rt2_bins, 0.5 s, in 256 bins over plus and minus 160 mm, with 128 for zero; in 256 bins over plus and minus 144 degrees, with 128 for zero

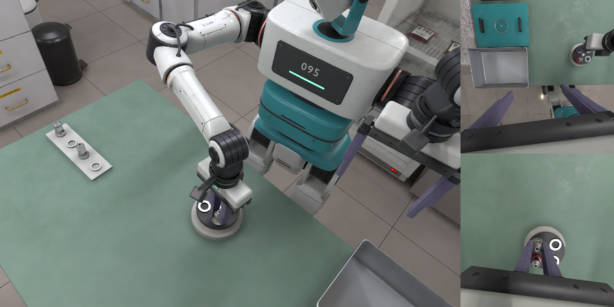R 480 -1 79, 0 0 -100, -20 -98 0, 22. L 372 260 333, 0 0 -100, 0 -100 0, 128. Base. Camera 830 198 824, -55 -31 -78, -59 80 10

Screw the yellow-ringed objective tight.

0 128 128 128 128 128 76 255 128 128 128 128 128 128 0 128 128 128
